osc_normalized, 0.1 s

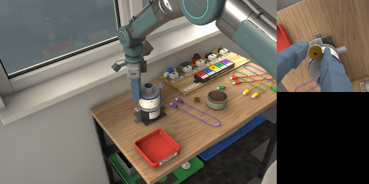R 726 27 149, 0 1 -100, 79 -62 0, 31. Camera 25 460 783, 67 -42 -61, -58 -81 -8

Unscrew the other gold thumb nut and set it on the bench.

[-0.005, 0.003, 0.006, -0.009, 0.009, -0.006, 1.00]
